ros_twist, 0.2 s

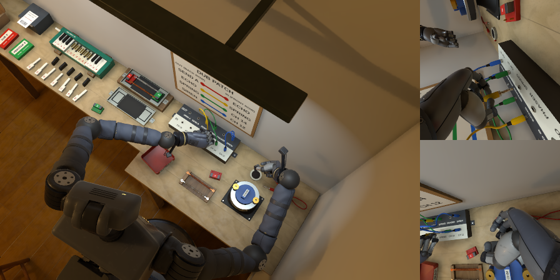R 564 -263 193, -18 78 -60, 71 -32 -63, 13, tips 18 27 107, 18 66 108, 7 43 74, -10 40 66, -21 39 60. L 616 1 111, 88 -6 -47, 7 100 0, 1, tips 18 -35 106, 19 -57 108, 7 -45 63, -10 -42 56, -22 -42 51. Base. Camera 53 -301 1647, 32 17 -93, 51 -86 2

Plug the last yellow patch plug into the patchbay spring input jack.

right_twist: {linear: {x: 0.000, y: 0.000, z: 0.000}, angular: {x: 0.00, y: 0.00, z: 0.00}}
right_gripper: {position: 0.013}
right_thumb: {thumb_x: 0.000, thumb_y: 0.000, thumb_z: 0.000}
right_index: {index_x: 0.000, index_y: 0.000, index_z: 0.000}
right_middle: {middle_x: 0.000, middle_y: 0.000, middle_z: 0.000}
right_ring: {ring_x: 0.000, ring_y: 0.000, ring_z: 0.000}
right_little: {little_x: 0.000, little_y: 0.000, little_z: 0.000}
left_twist: {linear: {x: 0.012, y: 0.003, z: -0.009}, angular: {x: 0.00, y: 0.00, z: 0.00}}
left_gripper: {position: 0.000}
left_thumb: {thumb_x: 0.000, thumb_y: 0.000, thumb_z: 0.000}
left_index: {index_x: 0.000, index_y: 0.000, index_z: 0.000}
left_middle: {middle_x: 0.000, middle_y: 0.000, middle_z: 0.000}
left_ring: {ring_x: 0.000, ring_y: 0.000, ring_z: 0.000}
left_little: {little_x: 0.000, little_y: 0.000, little_z: 0.000}
cmd_vel: {linear: {x: 0.000, y: 0.000}, angular: {z: 0.00}}
